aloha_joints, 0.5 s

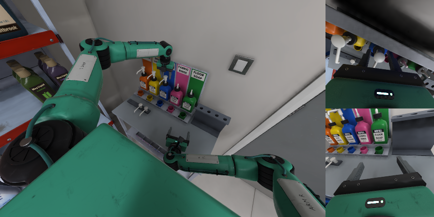R joints 57 0 -117 102 -20 -94 -72, 463 145 107, 92 25 -29, 26 -96 0, 100. L joints 94 46 -106 69 93 -72 36, 739 420 244, 14 2 -99, 23 -97 1, 52. Torso joints 707. Base. Camera 121 45 733, 54 35 -76, 55 -84 0
[1.646, 0.808, -1.855, 1.201, 1.626, -1.255, 0.621, 0.47, 1.000, 0.008, -2.046, 1.773, -0.356, -1.646, -1.256, 0.91, 0.707, 0.000, 0.000, 0.000]

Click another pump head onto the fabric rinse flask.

[1.742, 0.890, -1.867, 1.317, 1.631, -1.328, 0.646, 0.40, 1.001, 0.008, -2.045, 1.774, -0.354, -1.647, -1.258, 0.91, 0.706, 0.000, 0.000, 0.000]
